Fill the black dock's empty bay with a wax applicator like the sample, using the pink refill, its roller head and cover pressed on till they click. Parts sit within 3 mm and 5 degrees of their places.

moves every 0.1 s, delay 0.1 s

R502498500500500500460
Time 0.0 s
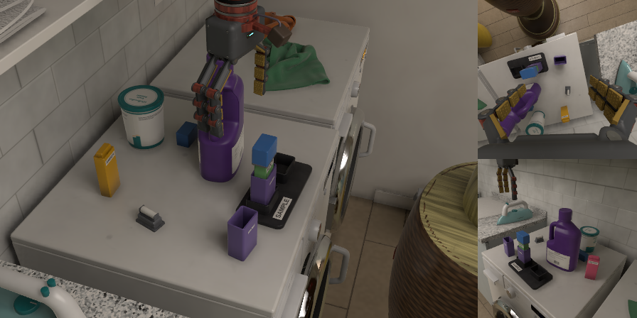C538 R498634444500600500443500418132e594523430

R502499500500501500460
R502501500500502500460
R502504499500505500500
R502508499500509500500
R502513498500513501460
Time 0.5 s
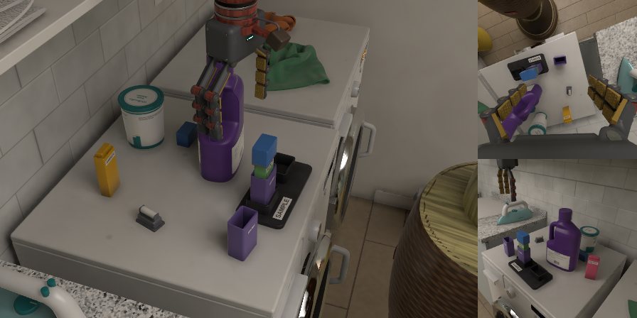C538 R499636443501600500436500423123e593523430

R502517498500516501460
R503518498500518500460
R503519497500518500460
R503519497500518501500
R503519497500519501500
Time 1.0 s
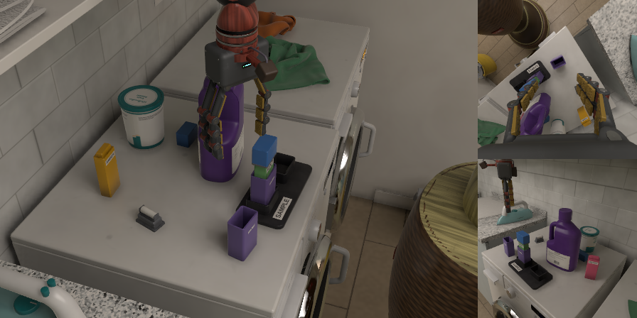C538 R499647442500600500414500448078e590525430

R503519498500519501500
R503519498500518500500
R503518497500518500500
R503518497500519501500
R503518497500519501500
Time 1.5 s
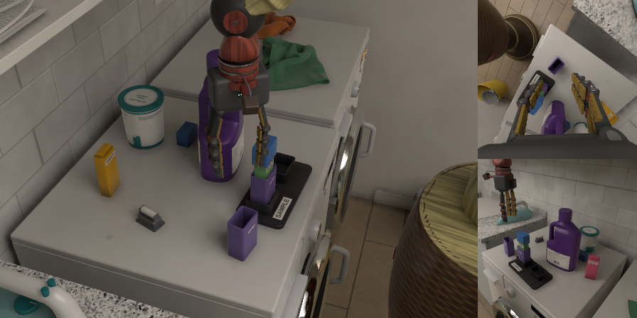C538 R500658440500600500402500482066e585527431

R503518497500518500500
R502518498500518500500
R502518498500519501500
R503517497500519501500
R504517497500518501500
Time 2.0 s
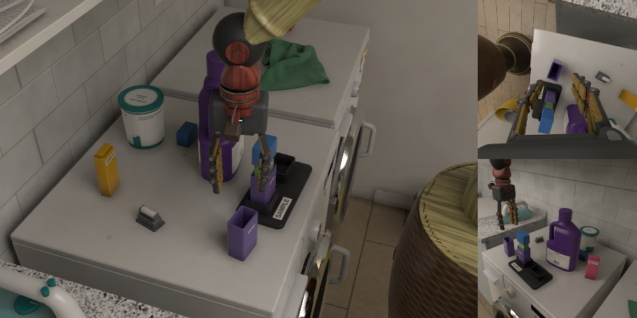C538 R500669439500600500402500519066e580530431

R503518497500518500500
R502518497500518500500
R502517498500516501500
R503516499500513501500
R503512499499508500500
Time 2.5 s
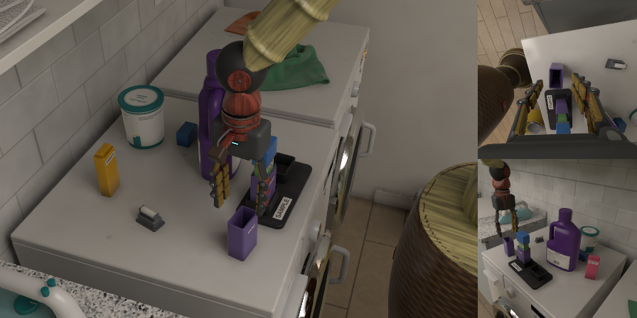C538 R501680437500600500412500548066e574534431

R501507499499504501500
R501503500500502501500
hold
hold
hold
hold
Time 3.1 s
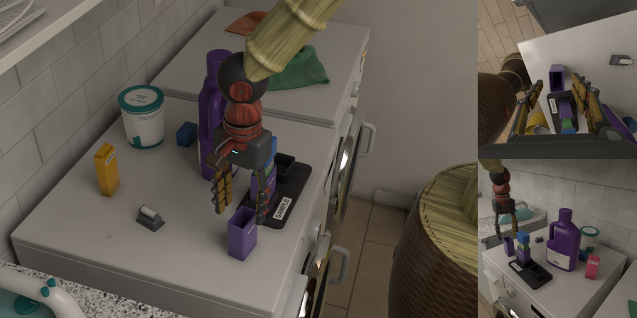C538 R501682437500600500414500551066e572535431

hold
R502497501
R503496501
hold
hold
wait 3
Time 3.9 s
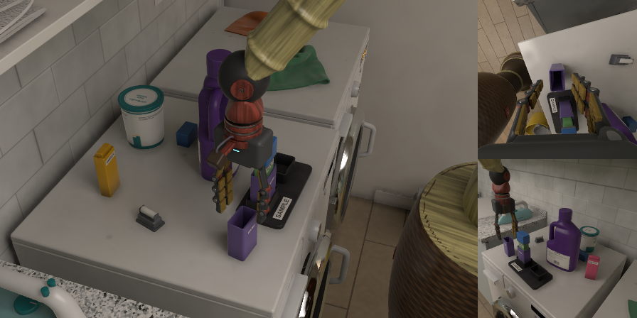C538 R502682437500600500414500551066e573535431

hold
R501508500500500500480
R502517501
R502521501
R501518501
R502509500
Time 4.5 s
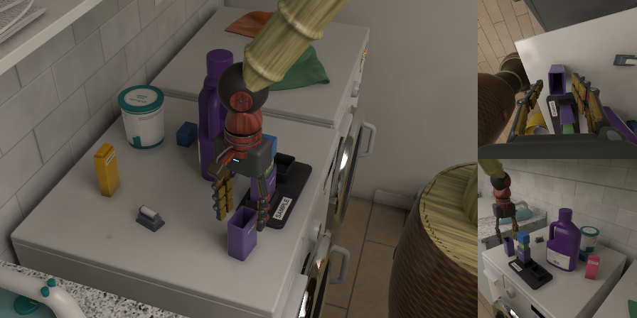C538 R502689438500600500414500551065e567539432

hold
R502498500
R502499500500500500475
hold
hold
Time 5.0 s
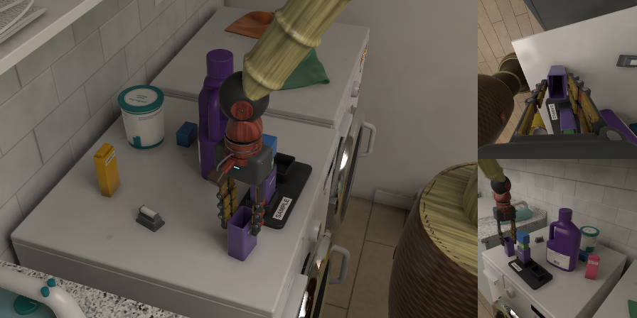C538 R502691437500600500414500551039e567539432

hold
hold
hold
hold
hold
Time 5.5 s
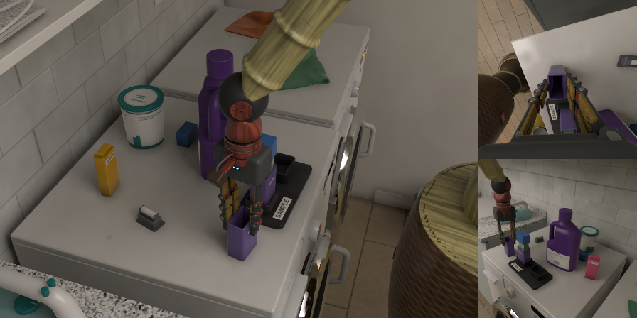C538 R502691437500600500414500551037e567539432

R503495501
R506491502
R514485503
R524480506
R535478510500499500500
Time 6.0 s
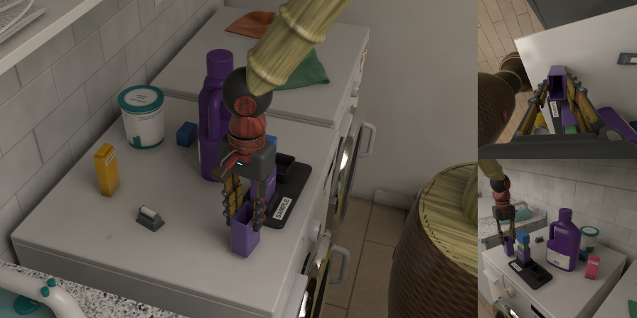C538 R506687438500600500414500551037e574535432

R543480515500498500500
R546484521
R545487526500499499500
R540489533500498499500
R533491540501498499500
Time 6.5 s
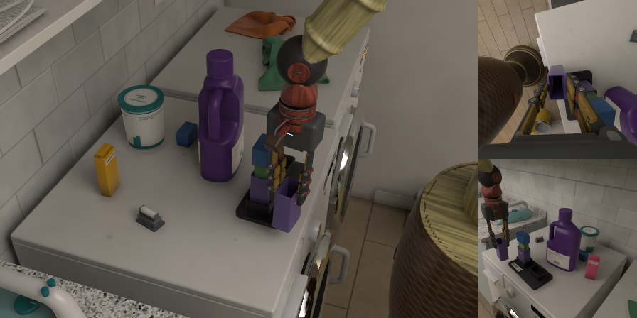C538 R528678449499600499413499549037e595527434

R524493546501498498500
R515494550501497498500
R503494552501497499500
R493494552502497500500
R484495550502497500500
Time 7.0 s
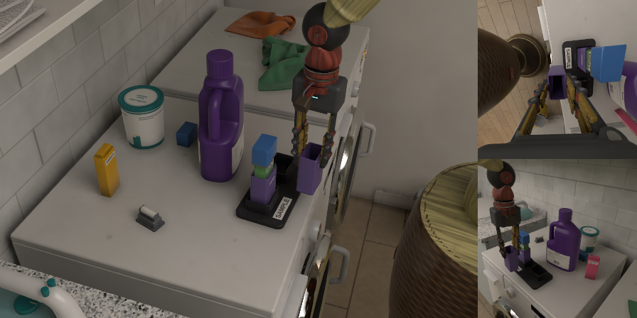C538 R536676475500600498411500545037e595528442

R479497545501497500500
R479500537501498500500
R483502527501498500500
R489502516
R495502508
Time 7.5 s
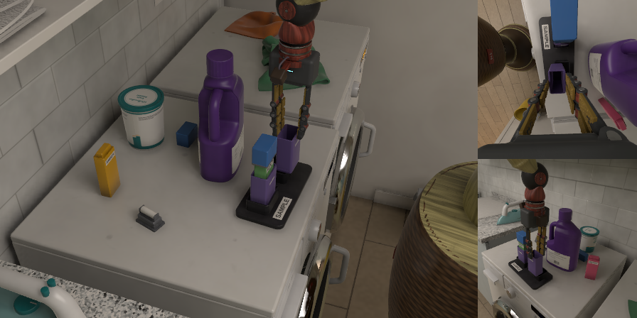C538 R526676495500600499409501541037e586532452

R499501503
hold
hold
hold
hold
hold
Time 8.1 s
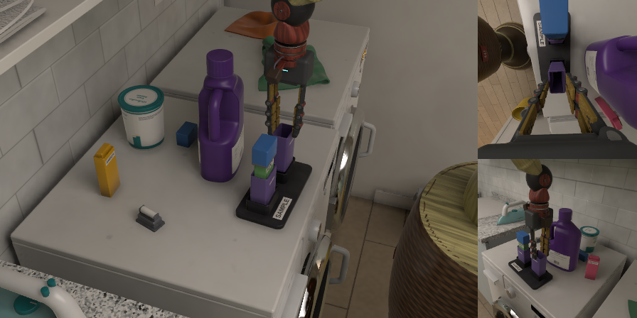C538 R525677496500600500409500541037e585533453

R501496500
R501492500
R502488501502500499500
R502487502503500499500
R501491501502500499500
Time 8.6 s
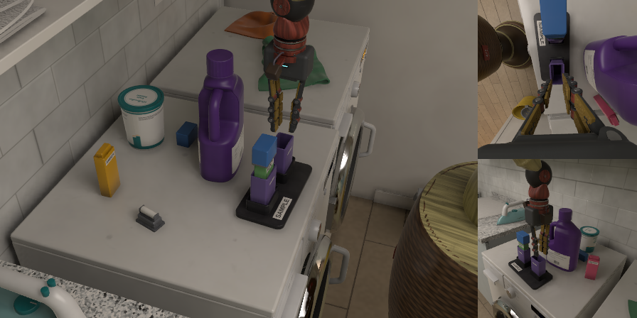C538 R525673496501600502409500541024e587531451

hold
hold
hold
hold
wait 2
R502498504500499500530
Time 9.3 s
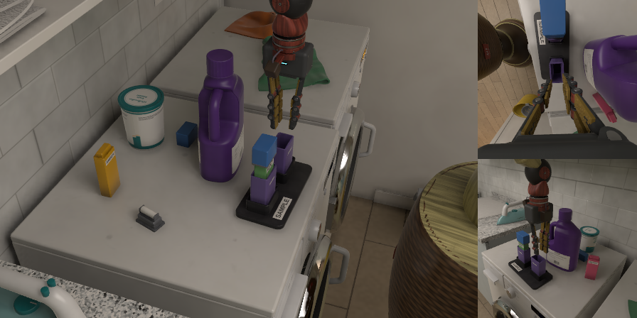C538 R525672496501600503409500541024e587531450

R503497510500498500500
R504497521500496500500
R505497532500493501500
R505497542499491501500
R503495550499489500500
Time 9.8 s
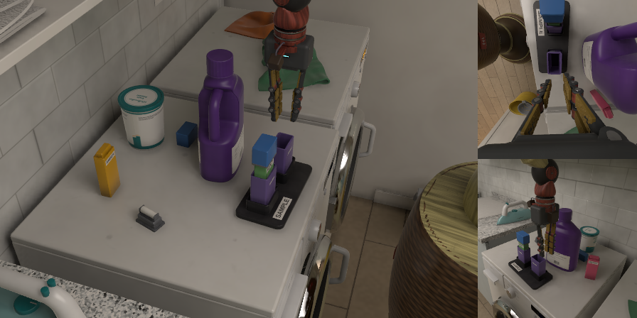C538 R526672507500600502406500533034e586533457

R497496553500487500500
R490496551500487500500
R481497547500487500500
R472498542501486500500
R464500534501486500500
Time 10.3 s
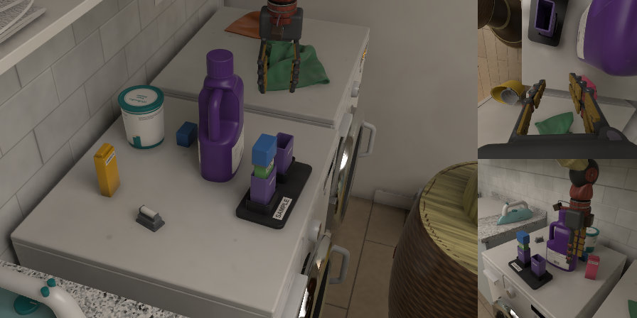C538 R520670535500600500400500509054e578542473

R460502526500487500500
R464504518500490501500
R471506511501492501500
R482504505501495501500
R492503501501498501500
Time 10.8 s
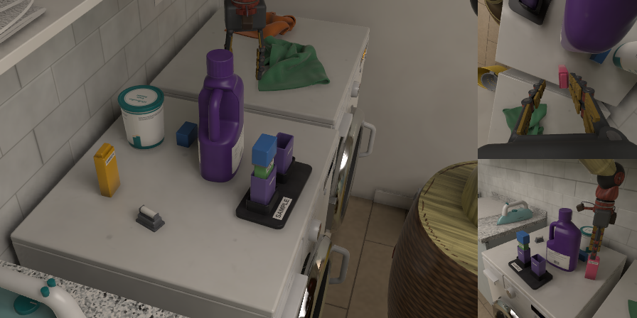C538 R501673547500600499401500489054e566553482

hold
hold
hold
hold
hold
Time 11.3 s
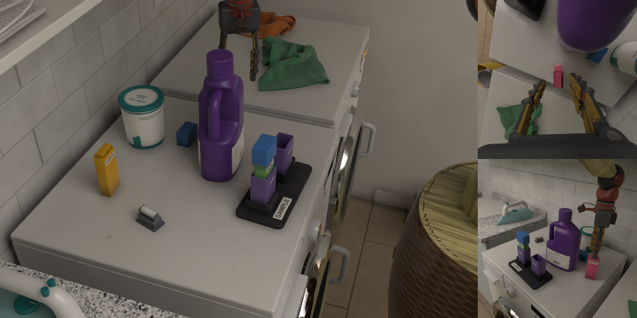C538 R500674547500600500401500488054e566553482

hold
hold
hold
R500499499
hold
R501498499
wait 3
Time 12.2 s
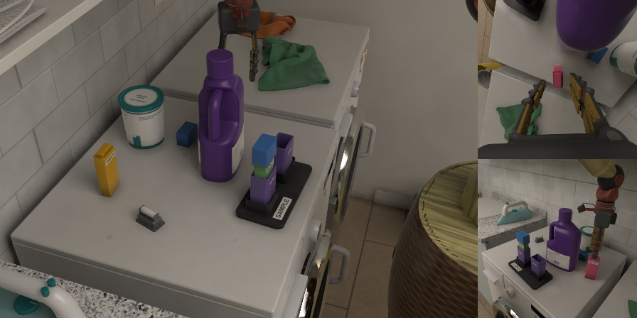C538 R500674547500600500401500488054e566553482

hold
hold
R500506500
R499514500500501500480
R499519500500502500500
R499518500
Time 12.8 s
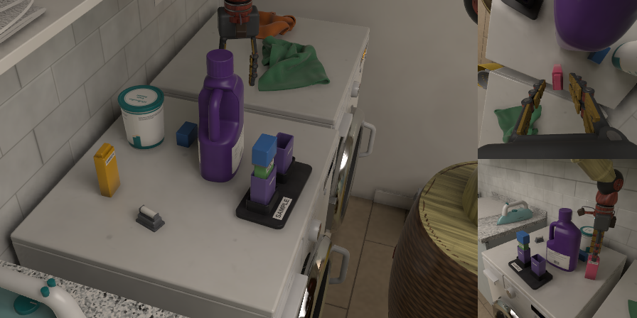C538 R499680547500600500401500490054e564556483

R501516500
R501513499500500500500
R502507499
R501501499
hold
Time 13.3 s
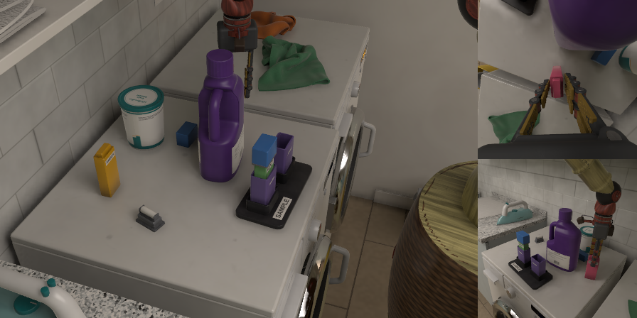C538 R499686547500600500401500490034e562559485

R501498499500500500478
hold
hold
hold
hold
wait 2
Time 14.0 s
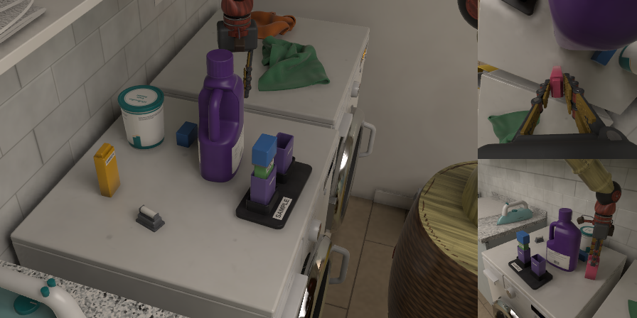C538 R499686547500600500401500490026e562559485

hold
hold
hold
hold
hold
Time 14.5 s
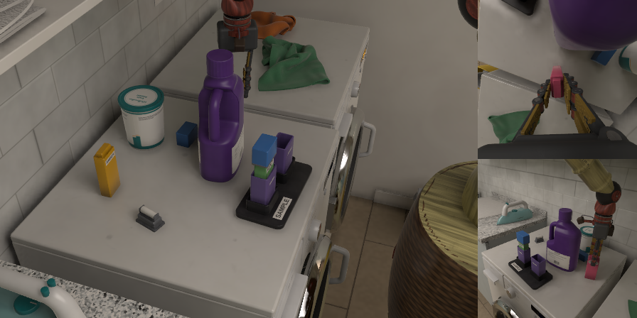C538 R499686547500600500401500490025e562559485

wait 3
R502495499
R504490498500501500500
R510482495500503500500
R518476490500505500500
R526471484500507500500
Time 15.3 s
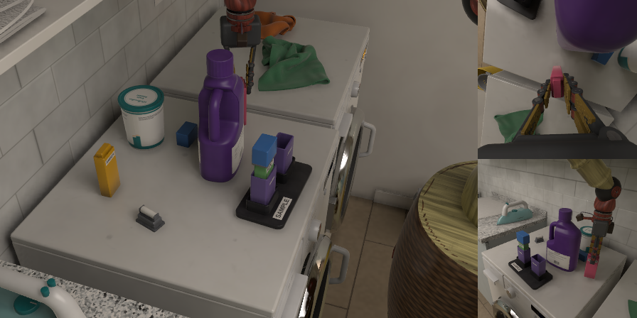C538 R503680545500600500400500494025e567553482

R532469479500510500500
R533469474500511500500
R532470470499512499500
R527471464499512499500
R521472460499512499500
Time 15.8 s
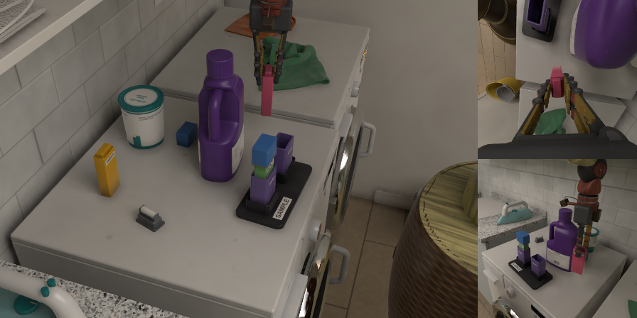C538 R520664530499600500401499515025e582537467

R515474456499512499500
R510478453499511499500
R506483451500510500500
R503488452500510500500
R501494460499508500500
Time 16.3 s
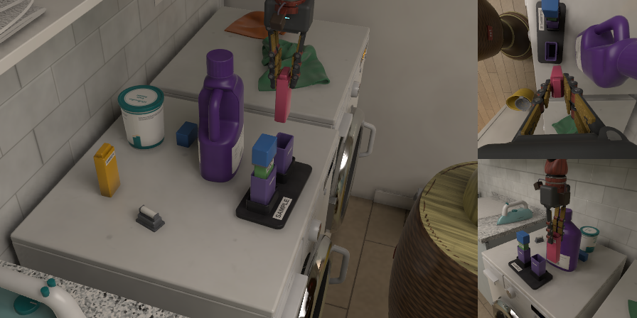C538 R525654505500600502406499535025e594527449

R500500470498506500500
R500502482498504500500
R501502491
hold
R501499499500500500500
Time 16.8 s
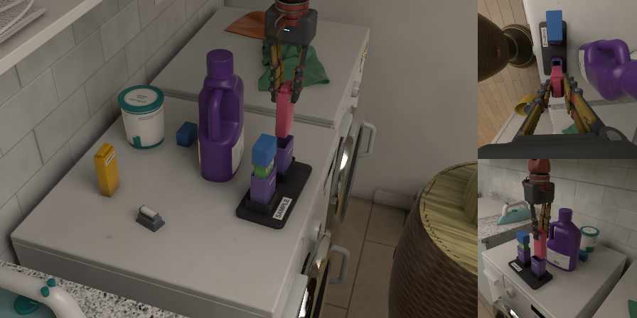C538 R525655496500600500409500541025e595526445

R501498500
hold
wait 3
R502498501
hold
hold
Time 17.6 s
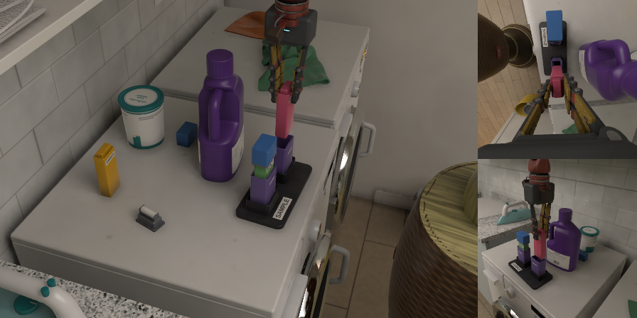C538 R525655496500600500409500541025e595527445

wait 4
R500502495
R498506492
R498508493
R500509497
R502511500
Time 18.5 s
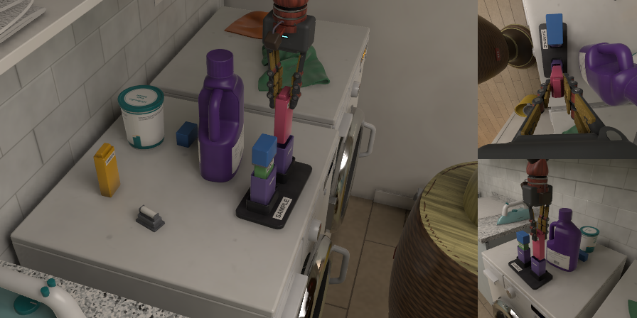C538 R523659493500600500409500541025e593527446

R502514501
R502521500
R501527500
R501530500
R501528500
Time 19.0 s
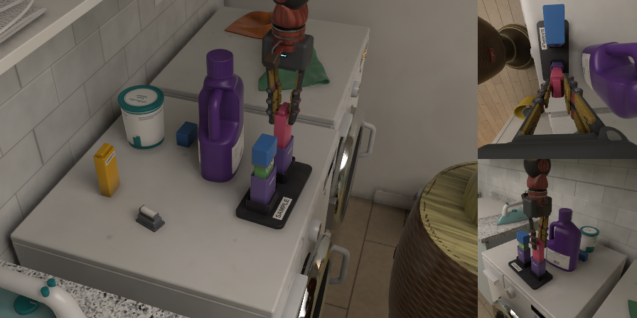C538 R523671494500600500409500541025e587532450

R502522500
R502514500
R502506499
hold
hold
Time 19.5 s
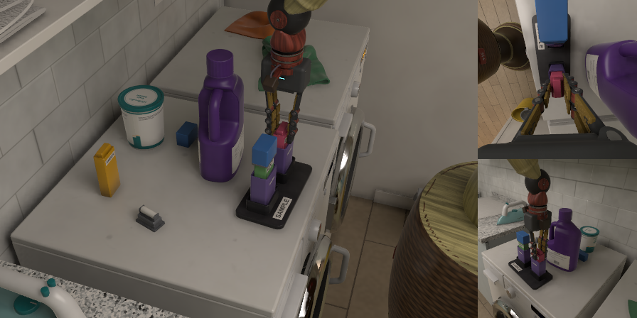C538 R524680494500600500409500541025e583534452

hold
R501500500500500500519
hold
hold
hold
hold
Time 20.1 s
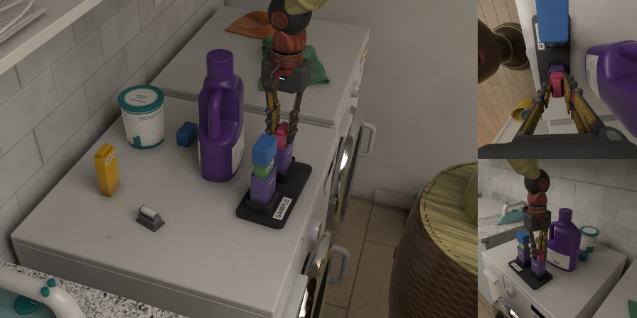C538 R524680493500600500409500541027e583534453

hold
hold
hold
hold
hold
